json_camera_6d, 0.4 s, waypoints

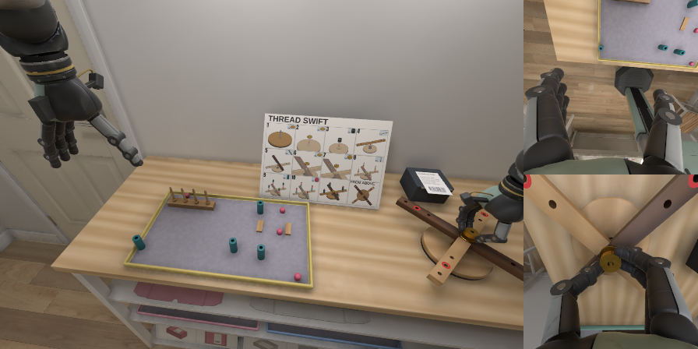R 572 153 622, 0 77 64, 6 -64 77, 21, tips 0 -20 144, 23 15 145, 0 19 146, -23 87 142. L -316 -35 449, 0 77 64, 99 7 -9, 126, tips 0 76 145, 23 -74 147, 0 -74 147, -23 -74 147. Base. Camera 614, 0 -77 -64
{"right": {"position": [0.572, 0.153, 0.622], "rotation": [-0.998, -0.040, 0.042, 0.058, -0.637, 0.769], "gripper": 0.021, "thumb": [0.000, -0.020, 0.144], "index": [0.023, 0.015, 0.145], "middle": [0.000, 0.019, 0.146], "ring": [-0.023, 0.087, 0.142]}, "left": {"position": [-0.316, -0.035, 0.449], "rotation": [0.115, -0.631, 0.767, 0.993, 0.073, -0.089], "gripper": 0.126, "thumb": [0.000, 0.076, 0.145], "index": [0.023, -0.074, 0.147], "middle": [0.000, -0.074, 0.147], "ring": [-0.023, -0.074, 0.147]}, "base": [0.000, 0.000, 0.000]}

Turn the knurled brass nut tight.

{"right": {"position": [0.568, 0.157, 0.617], "rotation": [-0.599, -0.513, 0.615, 0.801, -0.375, 0.467], "gripper": 0.006, "thumb": [0.000, -0.010, 0.140], "index": [0.023, 0.009, 0.143], "middle": [0.000, 0.009, 0.143], "ring": [-0.023, 0.089, 0.140]}, "left": {"position": [-0.317, -0.035, 0.448], "rotation": [0.115, -0.632, 0.766, 0.993, 0.072, -0.089], "gripper": 0.126, "thumb": [0.000, 0.076, 0.145], "index": [0.023, -0.074, 0.147], "middle": [0.000, -0.074, 0.147], "ring": [-0.023, -0.074, 0.147]}, "base": [0.000, 0.000, 0.000]}
